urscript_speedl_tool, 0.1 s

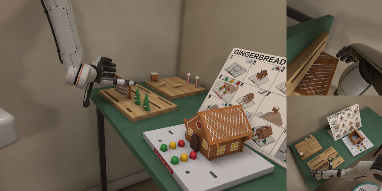R -88 303 970, 81 24 53, -55 2 83, 136, tips 21 -27 168, 30 161 169, 6 161 171, -18 162 165, -40 159 138. Base. Camera 1181, 1 37 93, 100 -3 0

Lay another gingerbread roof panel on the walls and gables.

speedl(in_tool([0.085, 0.001, 0.022, 0.00, 0.00, 0.00]), a=5)
rq_move(0)
set_thumb([0.000, 0.000, 0.000])
set_index([0.000, 0.000, 0.000])
set_middle([0.000, 0.000, 0.000])
set_ring([0.000, 0.000, 0.000])
set_little([0.000, 0.000, 0.000])
set_base([0.000, 0.000, 0.00])
